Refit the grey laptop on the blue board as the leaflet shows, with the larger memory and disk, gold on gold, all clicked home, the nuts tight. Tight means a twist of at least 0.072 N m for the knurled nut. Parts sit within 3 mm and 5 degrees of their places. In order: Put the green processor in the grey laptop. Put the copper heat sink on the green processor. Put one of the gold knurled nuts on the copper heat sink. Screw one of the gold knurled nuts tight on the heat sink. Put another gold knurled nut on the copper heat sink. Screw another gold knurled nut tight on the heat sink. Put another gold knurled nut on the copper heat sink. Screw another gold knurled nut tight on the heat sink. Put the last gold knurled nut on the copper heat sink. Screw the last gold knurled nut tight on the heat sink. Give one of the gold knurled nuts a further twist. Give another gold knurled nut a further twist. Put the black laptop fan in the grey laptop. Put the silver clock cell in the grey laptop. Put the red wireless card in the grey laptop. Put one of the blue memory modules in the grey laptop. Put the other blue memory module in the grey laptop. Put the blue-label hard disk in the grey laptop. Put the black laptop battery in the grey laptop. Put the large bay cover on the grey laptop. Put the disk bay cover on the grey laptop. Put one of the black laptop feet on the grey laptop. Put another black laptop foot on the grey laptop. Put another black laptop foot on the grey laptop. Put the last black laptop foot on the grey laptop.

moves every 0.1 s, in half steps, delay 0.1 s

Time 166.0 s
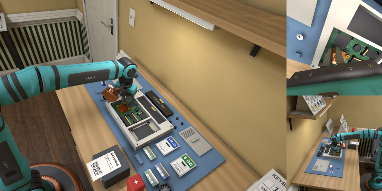C542 R492676428500600500595500468012

R498498501500498500510
R498496501500500500508
hold
hold
hold
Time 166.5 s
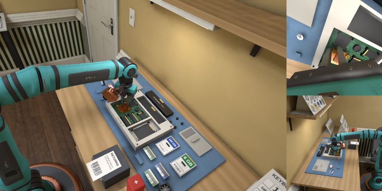C542 R492676428500600500595500468020

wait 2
R497478499
R501460491502498499503
R514450461502492499500
R533456422500486500504
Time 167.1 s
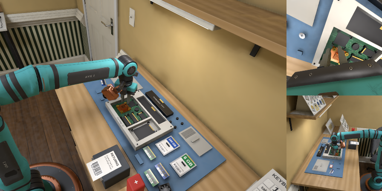C542 R492670426500600500595500470023

R548474386500482500500
R556488368500478500504
R559496357500478500500
R559498355498476498504
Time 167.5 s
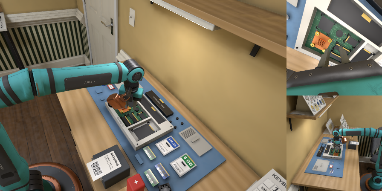C542 R502667405500600501598501482031

R560498354498476498500
R561498355498476498504
R561498356498476498500
R560500354498476498504
